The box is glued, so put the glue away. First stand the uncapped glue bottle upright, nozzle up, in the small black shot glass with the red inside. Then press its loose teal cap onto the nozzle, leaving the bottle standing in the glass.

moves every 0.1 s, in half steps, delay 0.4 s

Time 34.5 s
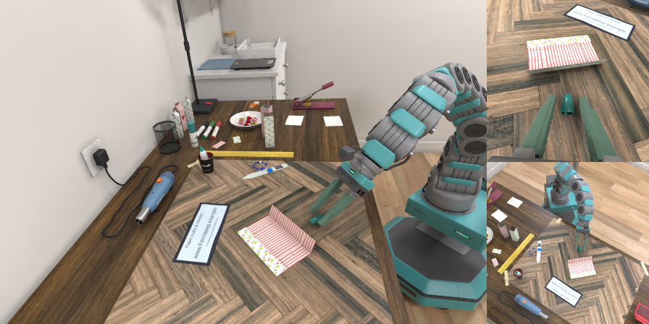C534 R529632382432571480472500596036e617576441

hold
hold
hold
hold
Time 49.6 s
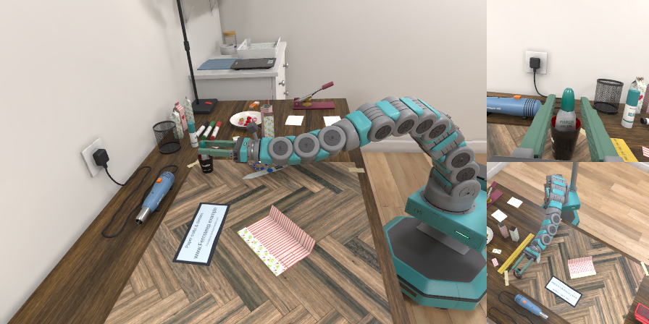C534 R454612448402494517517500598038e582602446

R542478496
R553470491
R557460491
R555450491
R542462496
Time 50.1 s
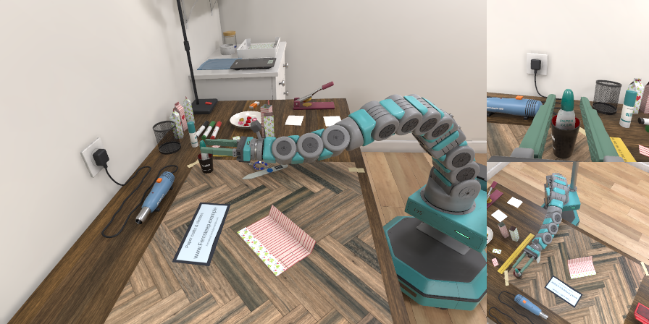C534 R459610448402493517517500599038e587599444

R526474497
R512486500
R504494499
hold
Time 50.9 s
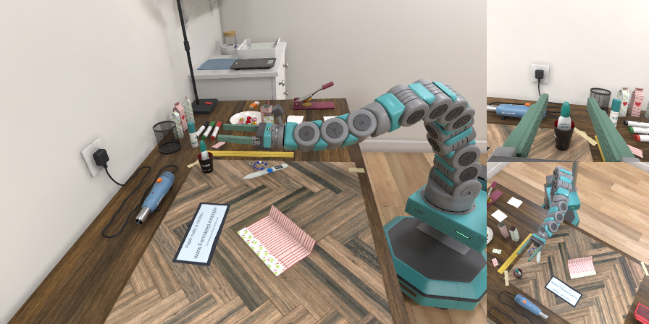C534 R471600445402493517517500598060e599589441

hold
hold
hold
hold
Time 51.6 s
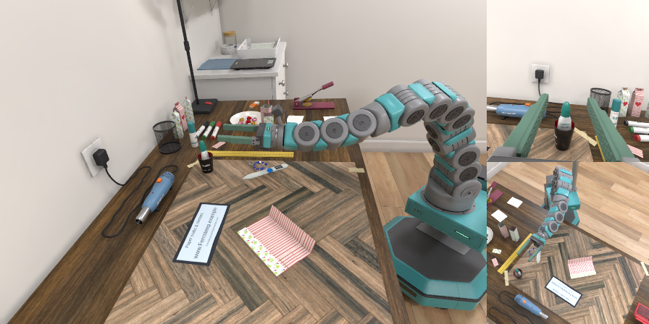C534 R471600445402493517517500598060e599589441

done
